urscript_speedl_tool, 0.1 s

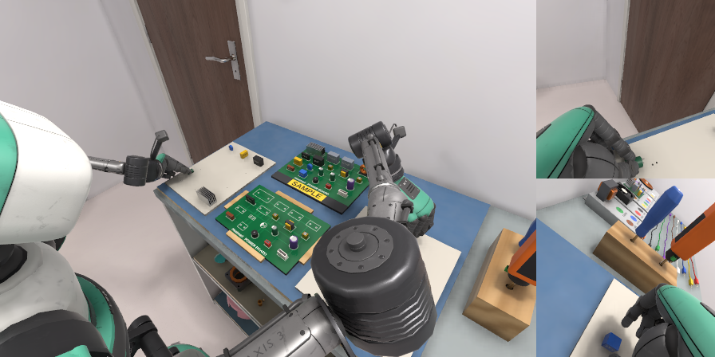R 254 491 381, 0 100 0, 72 0 -69, 21, tips 15 21 124, 15 71 125, 7 44 74, -10 40 66, -21 39 59. L -316 509 676, 51 75 42, 64 0 -77, 0, tips 15 -39 125, 17 -52 126, 6 -44 74, -10 -40 66, -22 -39 59. Base. Camera 551, -6 64 76, 100 10 0

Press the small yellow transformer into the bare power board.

speedl(in_tool([0.000, 0.000, 0.000, 0.00, 0.00, 0.00]), a=5) # right
rq_move(198) # right
set_thumb([0.000, 0.000, 0.000]) # right
set_index([0.000, 0.000, 0.000]) # right
set_middle([0.000, 0.000, 0.000]) # right
set_ring([0.000, 0.000, 0.000]) # right
set_little([0.000, 0.000, 0.000]) # right
speedl(in_tool([0.041, 0.001, -0.051, 0.00, 0.00, 0.00]), a=5) # left
rq_move(255) # left
set_thumb([0.001, -0.025, -0.004]) # left
set_index([0.005, 0.016, -0.007]) # left
set_middle([0.000, 0.000, -0.010]) # left
set_ring([0.000, 0.000, -0.010]) # left
set_little([0.000, 0.000, -0.011]) # left
set_base([0.000, 0.000, 0.00])
